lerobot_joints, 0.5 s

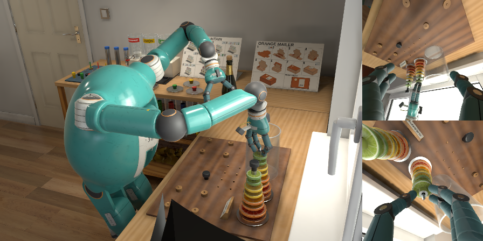R joints 101 37 -68 69 -86 86 95, 580 -36 208, 7 17 -98, -75 66 6, 23, tips 0 -20 146, 12 19 147, -12 20 147. L joints 107 103 -80 140 101 -51 -73, 382 194 273, 39 -41 -82, 73 68 0, 112, tips 0 65 146, 12 -64 147, -12 -63 147. Torso joints 467. Base. Camera 743 -1146 880, -34 83 -44, 93 35 -6
{"right_j1.pos": 101.0, "right_j2.pos": 36.9, "right_j3.pos": -68.3, "right_j4.pos": 68.6, "right_j5.pos": -85.9, "right_j6.pos": 85.9, "right_j7.pos": 94.8, "right_grip.pos": 18, "right_thumb_x.pos": 0.0, "right_thumb_y.pos": -20.5, "right_thumb_z.pos": 145.8, "right_index_x.pos": 11.5, "right_index_y.pos": 19.4, "right_index_z.pos": 146.9, "right_middle_x.pos": -11.5, "right_middle_y.pos": 19.9, "right_middle_z.pos": 147.3, "left_j1.pos": 107.0, "left_j2.pos": 102.6, "left_j3.pos": -80.2, "left_j4.pos": 140.4, "left_j5.pos": 100.8, "left_j6.pos": -51.1, "left_j7.pos": -73.2, "left_grip.pos": 89, "left_thumb_x.pos": 0.0, "left_thumb_y.pos": 64.9, "left_thumb_z.pos": 145.6, "left_index_x.pos": 11.5, "left_index_y.pos": -64.3, "left_index_z.pos": 146.7, "left_middle_x.pos": -11.5, "left_middle_y.pos": -63.2, "left_middle_z.pos": 146.9, "t1.pos": 466.8, "forward.pos": 0.0, "left.pos": 0.0, "turn_left.pos": 0.0}

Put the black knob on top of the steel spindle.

{"right_j1.pos": 100.0, "right_j2.pos": 42.8, "right_j3.pos": -67.6, "right_j4.pos": 81.9, "right_j5.pos": -85.3, "right_j6.pos": 86.7, "right_j7.pos": 101.9, "right_grip.pos": 33, "right_thumb_x.pos": 0.0, "right_thumb_y.pos": -30.5, "right_thumb_z.pos": 145.8, "right_index_x.pos": 11.5, "right_index_y.pos": 29.4, "right_index_z.pos": 146.9, "right_middle_x.pos": -11.5, "right_middle_y.pos": 28.9, "right_middle_z.pos": 147.2, "left_j1.pos": 107.0, "left_j2.pos": 102.6, "left_j3.pos": -80.2, "left_j4.pos": 140.4, "left_j5.pos": 100.8, "left_j6.pos": -51.1, "left_j7.pos": -73.2, "left_grip.pos": 89, "left_thumb_x.pos": 0.0, "left_thumb_y.pos": 64.9, "left_thumb_z.pos": 145.6, "left_index_x.pos": 11.5, "left_index_y.pos": -64.4, "left_index_z.pos": 146.6, "left_middle_x.pos": -11.5, "left_middle_y.pos": -63.6, "left_middle_z.pos": 146.8, "t1.pos": 466.8, "forward.pos": -0.1, "left.pos": 0.0, "turn_left.pos": 0.0}
